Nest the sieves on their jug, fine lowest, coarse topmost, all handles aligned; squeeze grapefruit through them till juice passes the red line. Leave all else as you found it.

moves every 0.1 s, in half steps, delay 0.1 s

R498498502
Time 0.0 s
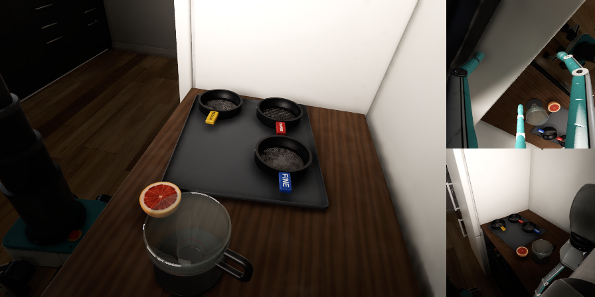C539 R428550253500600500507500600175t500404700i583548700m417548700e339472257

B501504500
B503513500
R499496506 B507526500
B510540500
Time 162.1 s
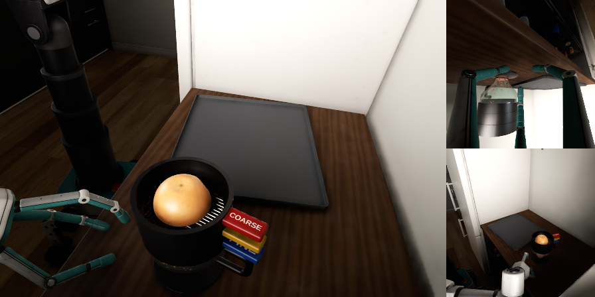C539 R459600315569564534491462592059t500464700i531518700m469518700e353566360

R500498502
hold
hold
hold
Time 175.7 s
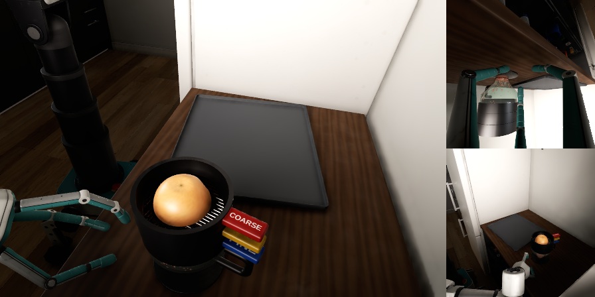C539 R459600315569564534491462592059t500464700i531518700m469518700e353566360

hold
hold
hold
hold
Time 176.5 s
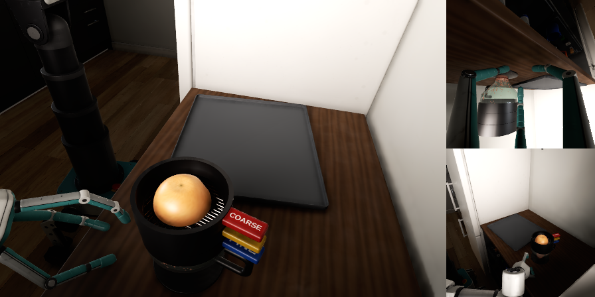C539 R459600315569564534491462592059t500464700i531518700m469518700e353566360

hold
hold
hold
hold
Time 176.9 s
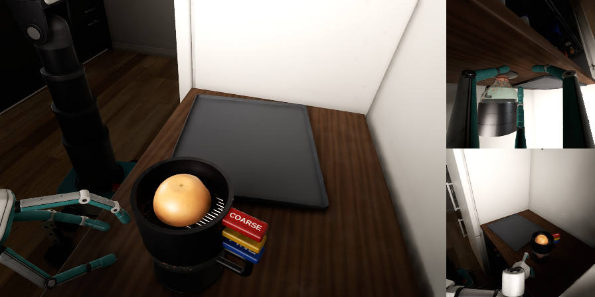C539 R459600315569564534491462592059t500464700i531518700m469518700e353566360

hold
hold
hold
hold
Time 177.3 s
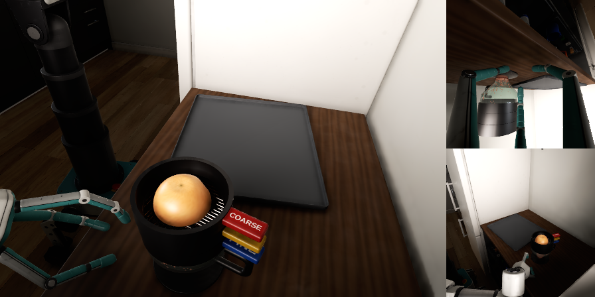C539 R459600315569564534491462592059t500464700i531518700m469518700e353566360

hold
hold
hold
hold
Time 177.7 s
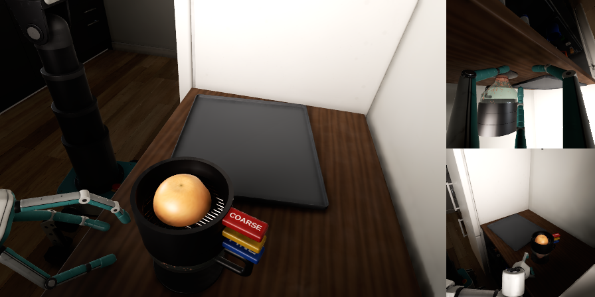C539 R459600315569564534491462592059t500464700i531518700m469518700e353566360

hold
hold
hold
hold
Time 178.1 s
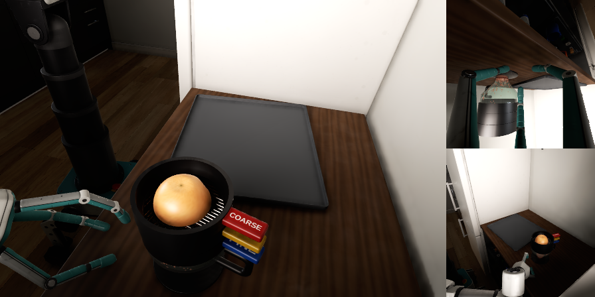C539 R459600315569564534491462592059t500464700i531518700m469518700e353566360

hold
hold
hold
hold
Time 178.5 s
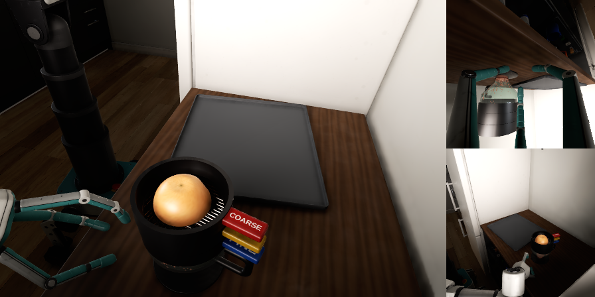C539 R459600315569564534491462592059t500464700i531518700m469518700e353566360

hold
hold
hold
hold
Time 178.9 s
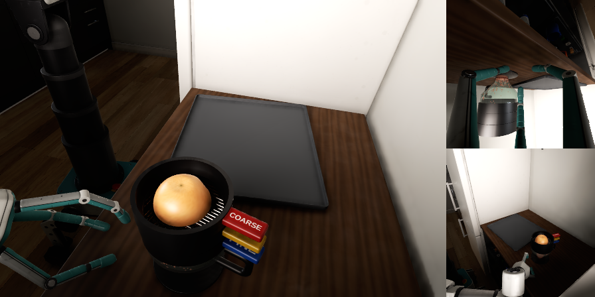C539 R459600315569564534491462592059t500464700i531518700m469518700e353566360

hold
hold
hold
hold
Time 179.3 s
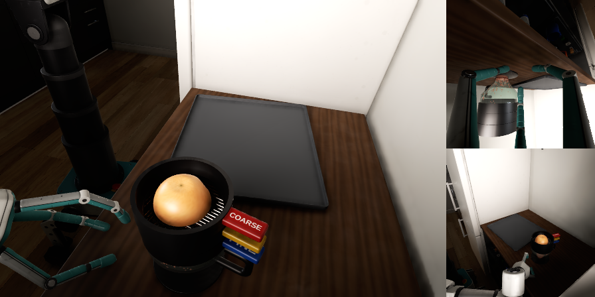C539 R459600315569564534491462592059t500464700i531518700m469518700e353566360

hold
hold
hold
hold
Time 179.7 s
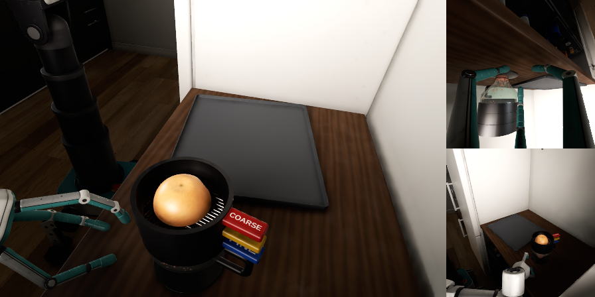C539 R459600315569564534491462592059t500464700i531518700m469518700e353566360

hold
hold
hold
hold
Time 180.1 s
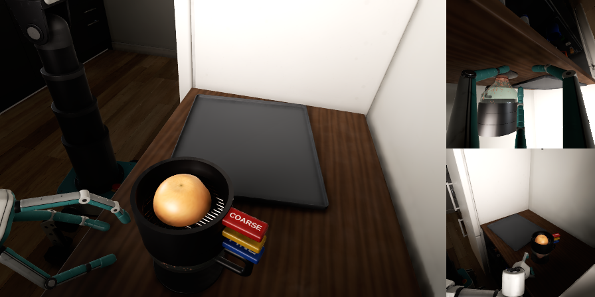C539 R459600315569564534491462592059t500464700i531518700m469518700e353566360

hold
hold
hold
hold
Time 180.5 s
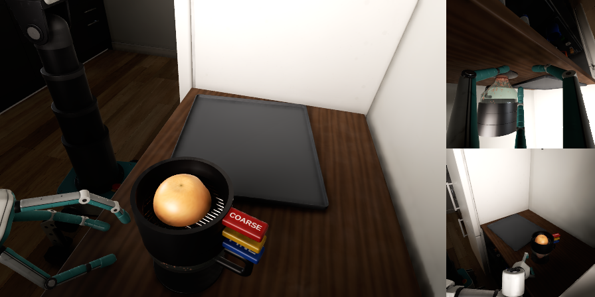C539 R459600315569564534491462592059t500464700i531518700m469518700e353566360

hold
hold
R496486503t500496500i503502500m497502500e504500497
R490470503t500492500i507504500m493504500e499498494
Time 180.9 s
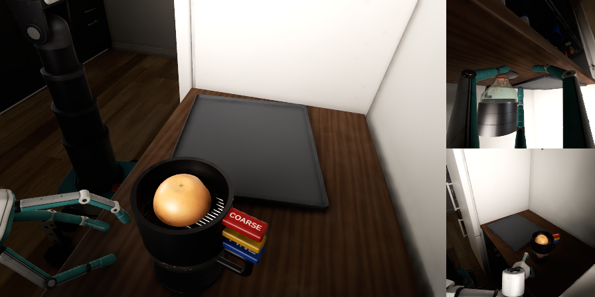C539 R459600315569564534491462592059t500464700i531518700m469518700e353566360

R479444504e491492491
R473422505t500496500
R469396506496496502500
R473380507487490505500
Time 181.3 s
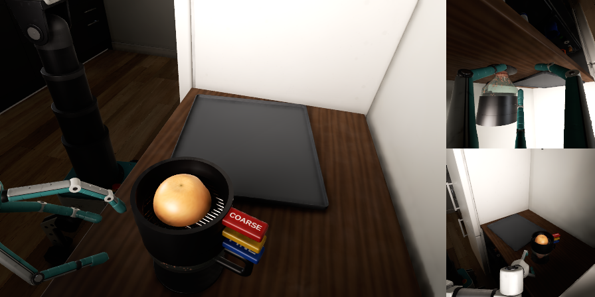C539 R457593315569564534491462592074t500456700i538522700m462522699e351565360

R489374507472480513500e489446428
R507376505459470519500e506428404
R524386505451460524500
R530396502449454526500
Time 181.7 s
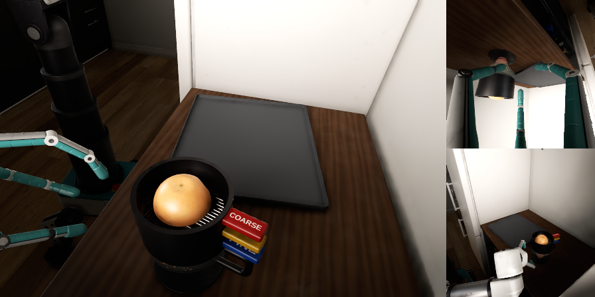C539 R454575315563571531485472595075t500456700i538522700m462522699e348558351

R536410502448450528500e532364369
R542422501450448530500e543352374
R554440502454446533500e562346383
R568456502458444533500e585348397
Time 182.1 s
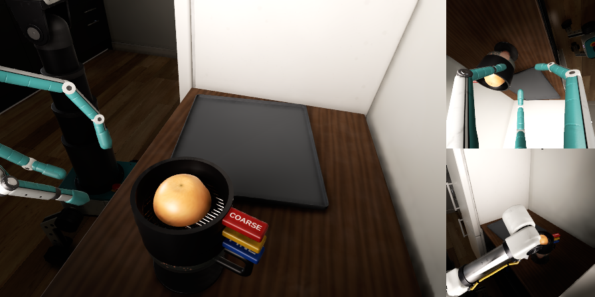C539 R457562315544587522463495593075t500456700i538522700m462522699e353539331

R583472500461444536500e606334408
R591482499463444536500e620306420
R589488497470448533500e622280438
R584492492474454529500e623266466
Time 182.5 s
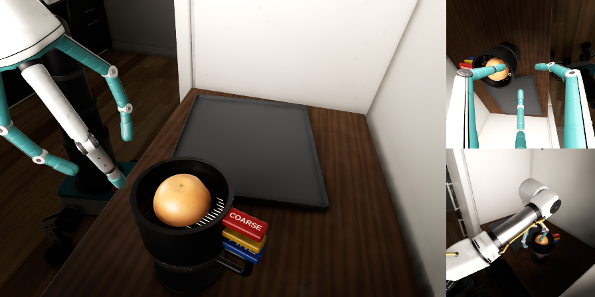C539 R468557314520597512436504577075t500456700i538522700m462522699e369513315

R582494492481462524500
R586494492486470518500
R586494492490480513500
R573496497
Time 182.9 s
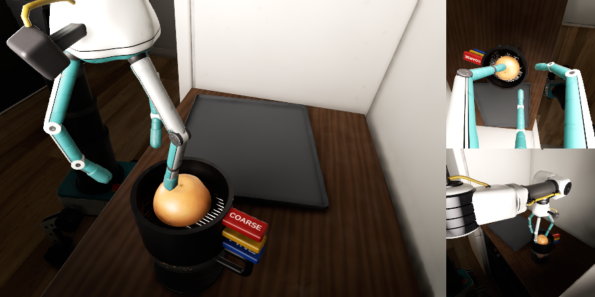C539 R480557312503600503420501560075t500456700i538522700m462522699e389476311

R551498498
R526498501498498498500
hold
hold
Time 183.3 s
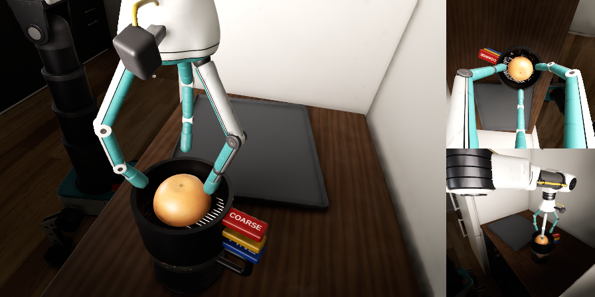C539 R490557311499600500417499556075t500456700i538522700m462522699e402465316

hold
hold
R498496502
hold
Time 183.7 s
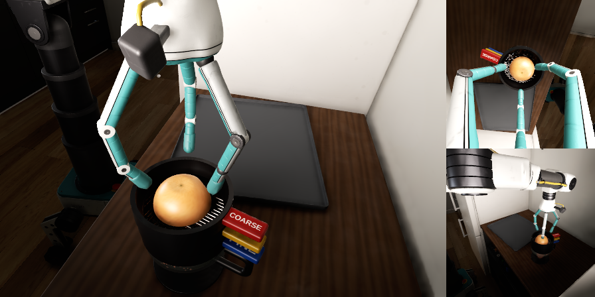C539 R491557311500600500417500556075t500456700i538522700m462522699e403465316

hold
hold
hold
hold
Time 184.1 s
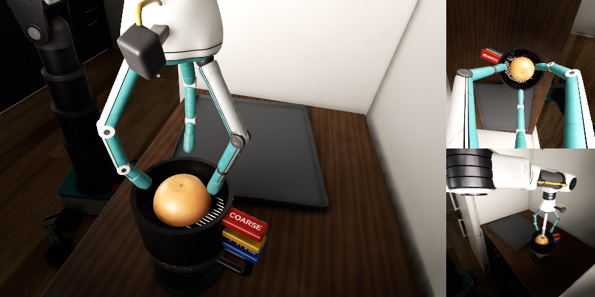C539 R491557310500600500417500556075t500456700i538522700m462522699e403465316

hold
hold
hold
hold
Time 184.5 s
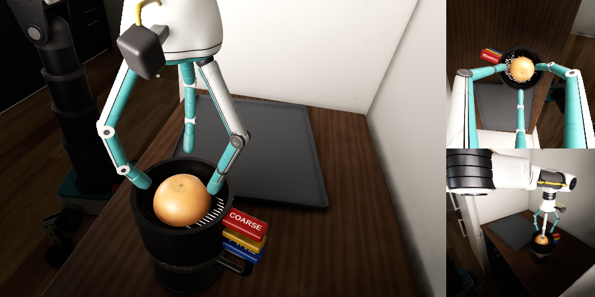C539 R491557310500600500417500556075t500456700i538522700m462522699e403465315

hold
hold
hold
hold
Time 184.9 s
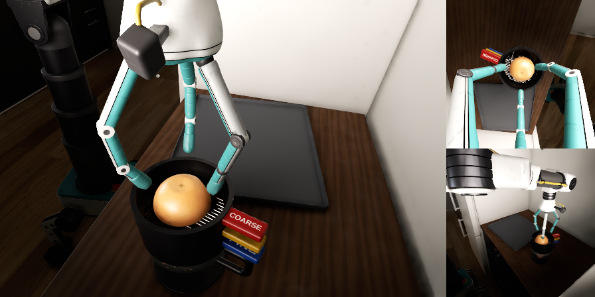C539 R491557310500600500417500556075t500456700i538522700m462522699e403465315

hold
hold
hold
hold
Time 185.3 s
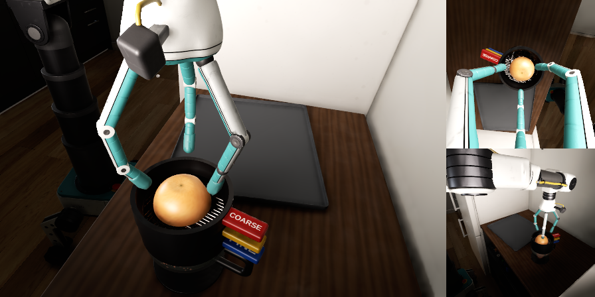C539 R491557310500600500417500556075t500456700i538522700m462522699e403465316

hold
hold
hold
hold
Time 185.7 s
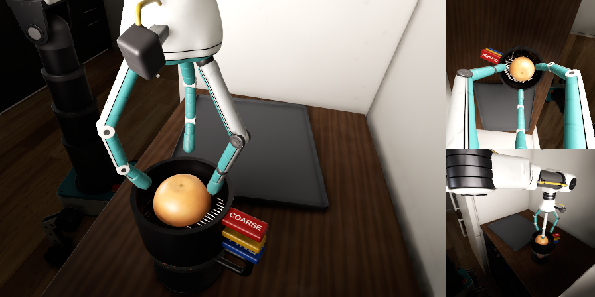C539 R491557310500600500417500556075t500456700i538522700m462522699e403465316

hold
hold
hold
hold
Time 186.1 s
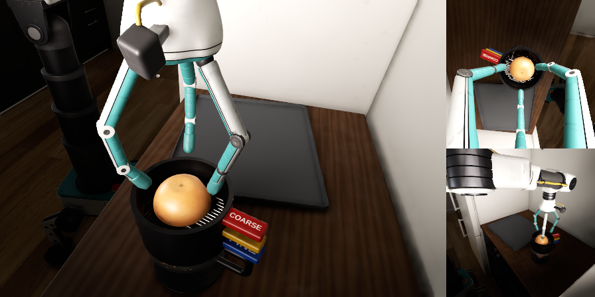C539 R491557310500600500417500556075t500456700i538522700m462522699e403465316

hold
hold
hold
R495504505
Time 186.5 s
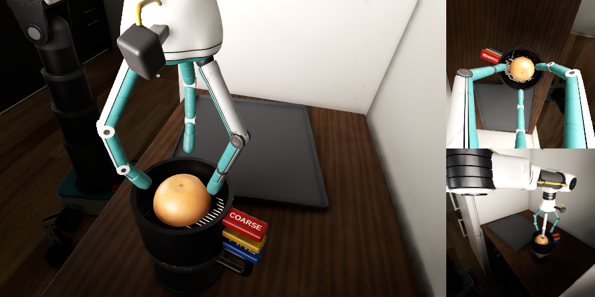C539 R491557310500600500417500556075t500456700i538522700m462522699e403465316

R493514507
R491528507
R493536507
R493542505
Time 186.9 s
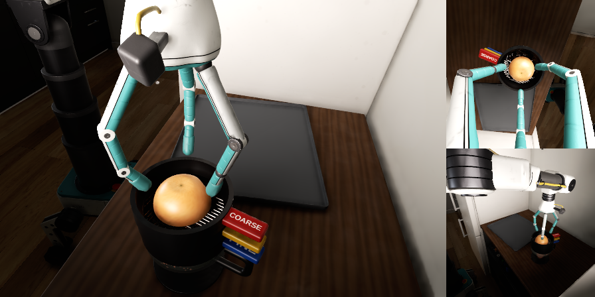C539 R490559311500600500417500556075t500456700i538522700m462522699e402465315

R495542505
R498536504
R498530504
hold
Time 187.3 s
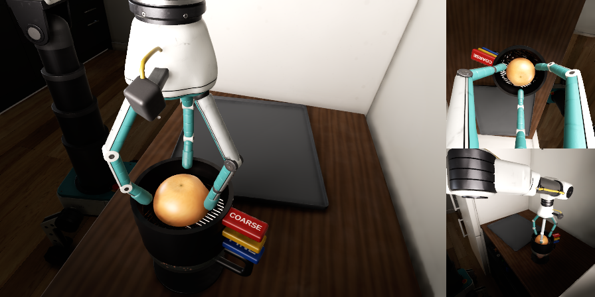C539 R490566311500600500417500556075t500456700i538522700m462522699e404467315

R498508502
hold
Rt500503500i497499500m502499500
Rt500508500i493496500m507496500
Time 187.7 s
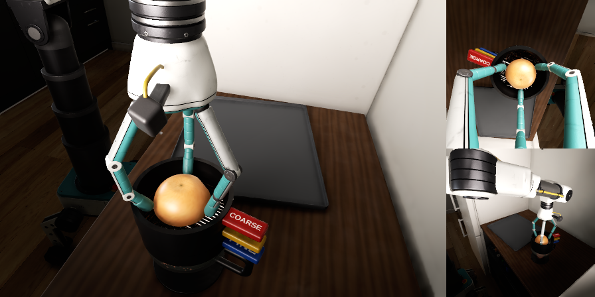C539 R490568311500600500417500556075t500456700i538522700m462522699e404467315

Rt500512500i490494500m510494500
Rt500504499i495497499m505497499
Rt500509498i488493498m512493498
Rt500513497i483490496m517490496
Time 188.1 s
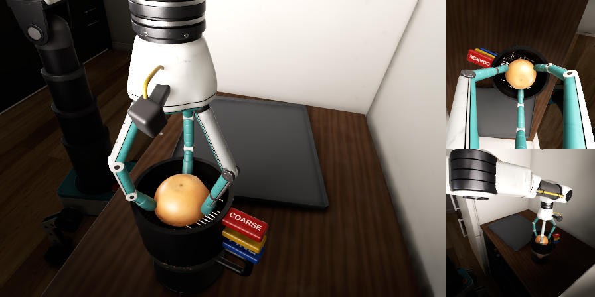C539 R490568311500600500417500556066t500461700i535520700m466520700e404467315

hold
hold
hold
hold
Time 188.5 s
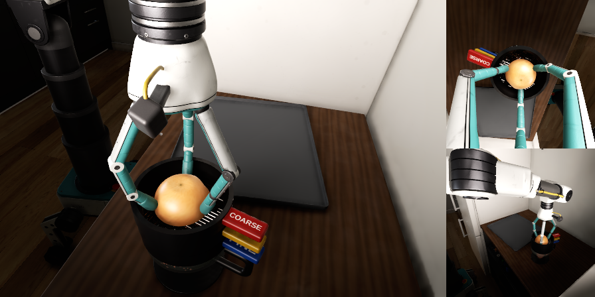C539 R490568311500600500417500556063t500463699i533519699m467519700e404467315

hold
hold
R496496503
hold
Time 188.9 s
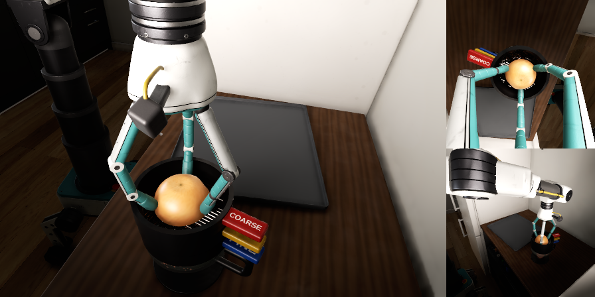C539 R490568311500600500417500556063t500463699i533519699m467519699e404467315

hold
hold
hold
hold
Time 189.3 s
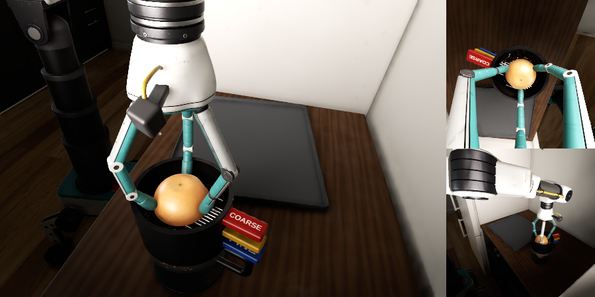C539 R490568311500600500417500556063t500463699i533519699m467519699e404468315

hold
hold
hold
hold
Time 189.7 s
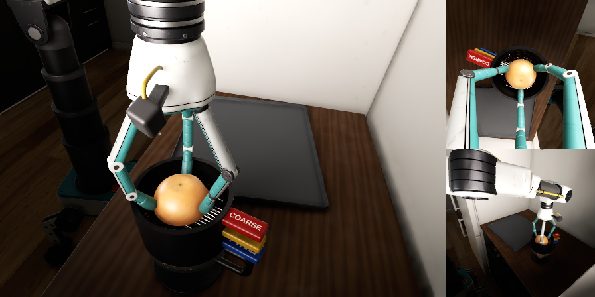C539 R490568311500600500417500556063t500463699i533519699m467519699e404468315

hold
hold
hold
hold
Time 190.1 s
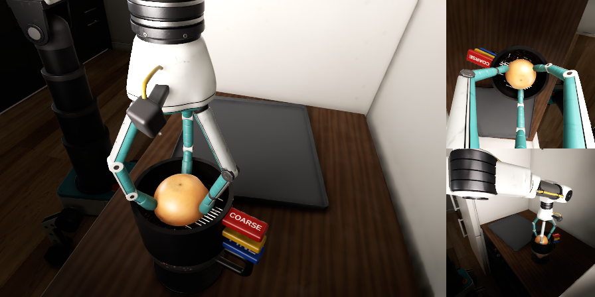C539 R490568311500600500417500556063t500463699i533519699m467519699e404468315

hold
R498496504
Re513480508
Re517468512
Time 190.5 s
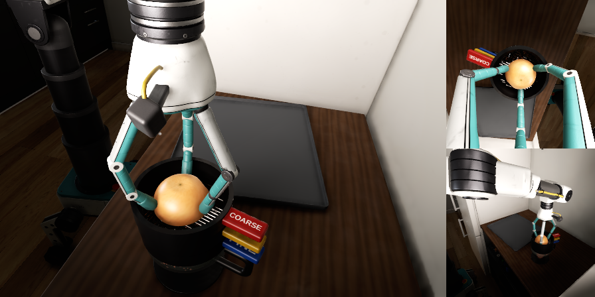C539 R490568311500600500417500556063t500463699i533519699m467519699e404468315

Re522460515
R498494504e520460517
R496484502
R496472502
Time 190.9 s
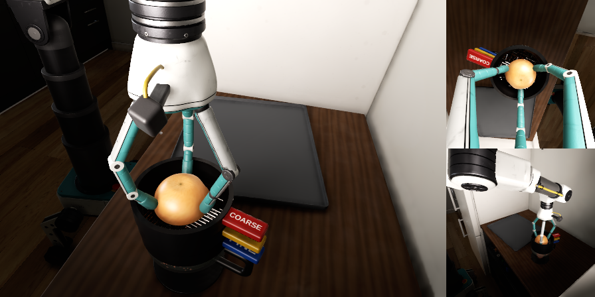C539 R490568312500600500417500556063t500463699i533519699m467519699e406462317

R497448506
R501430512
R512426534
R521434559500496498500
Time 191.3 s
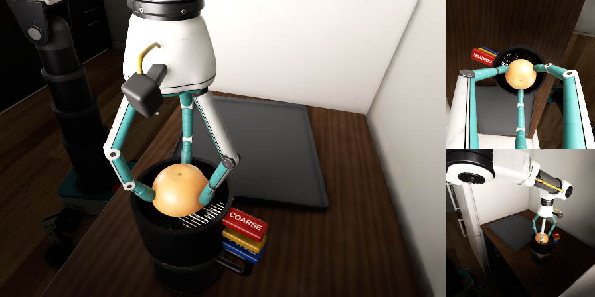C539 R490563312500600500417500556063t500463699i533519699m467519699e405457318

R530456584503490488500
R534474599507482475500
R534490605513474461500
R532498605514466451500
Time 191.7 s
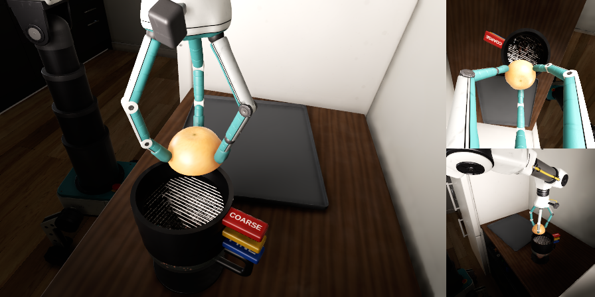C539 R495555322505600501415504552063t500463699i533519699m467519699e405453320

R530502602513462443500
R530506600509460439500e407622455
R527516594508460434500
R525528590506460432500
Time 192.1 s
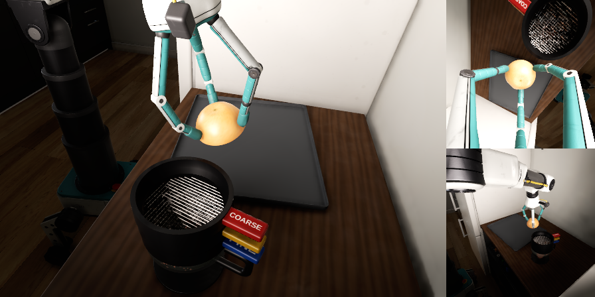C539 R501555339531594511410525536062t500463699i533519699m467519699e394463314

R524544583502462432500
R523556579498466431500
R523562577496468429500
R523566575492472429500
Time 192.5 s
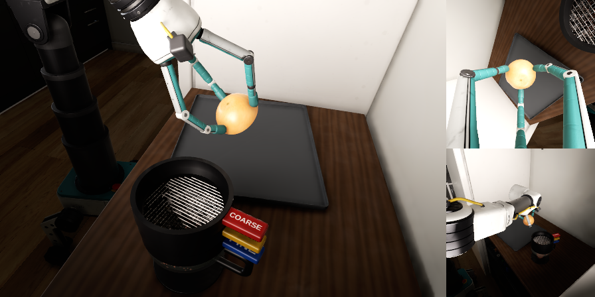C539 R507560352559577523419556519062t500463699i533519699m467519699e380494311

R523568575492474429500
R523568575490478430500
R523568573490482436500
R524566571487488440500
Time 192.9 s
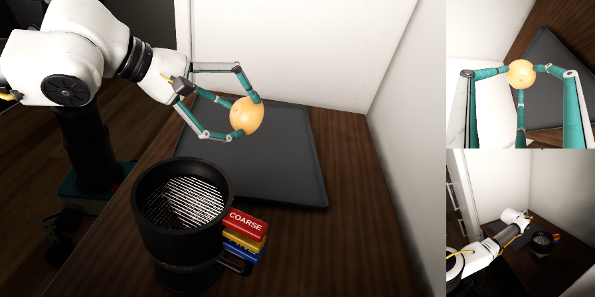C539 R513570364580551531444583505062t500464699i533519699m467519699e369525320

R526566572488490446500e468714681
R529570578490494452500e485704710
R531574580491494459500e504674718
R527576574493498471500e515628689
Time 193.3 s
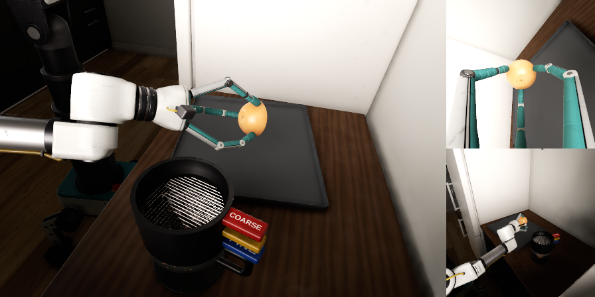C539 R518579375590528535471596497062t500464699i533520699m467519699e364557344

R519574559e519584645
R512566538
R506554521
R501542510498500500500
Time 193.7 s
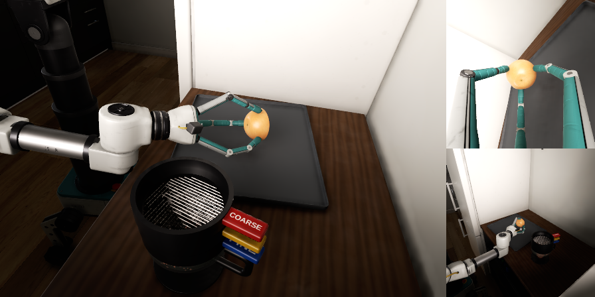C539 R522591385592517535483598495062t500464699i533520699m467519699e366574369

R500530504
R498516502
R498508502
hold
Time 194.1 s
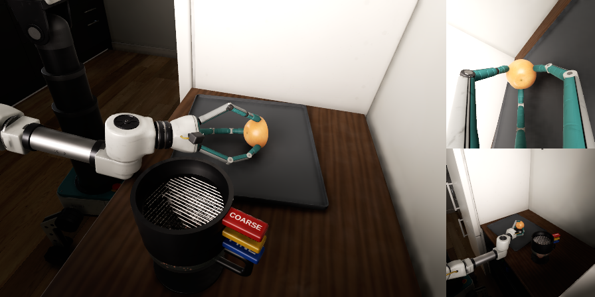C539 R522596386592517535484598494062t500464699i533520699m467519699e367576375

hold
hold
hold
hold
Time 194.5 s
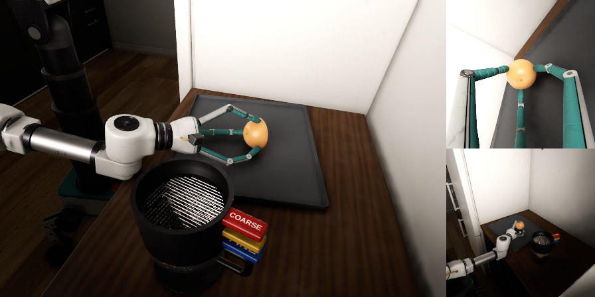C539 R522597386592518535483598494062t500464699i533520699m467519699e367576375

hold
hold
hold
hold
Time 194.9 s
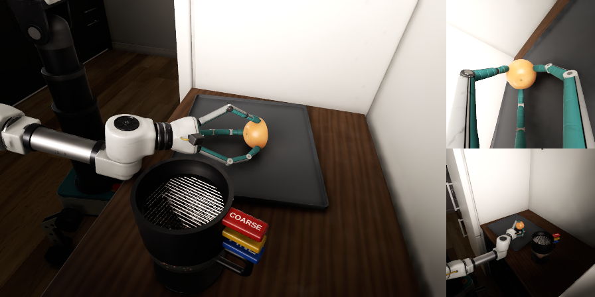C539 R522597386592518535483598494062t500464699i533520699m467519699e367576375

hold
hold
hold
hold
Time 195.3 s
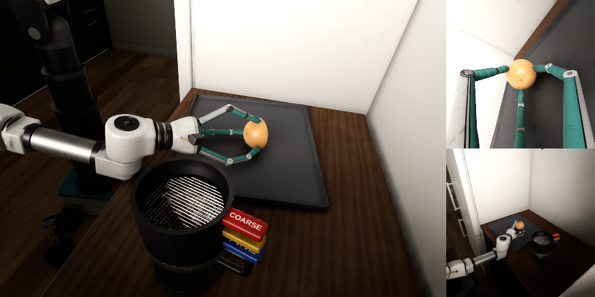C539 R522597386592518535483598494062t500464699i533520699m467519699e367576375

hold
hold
hold
hold
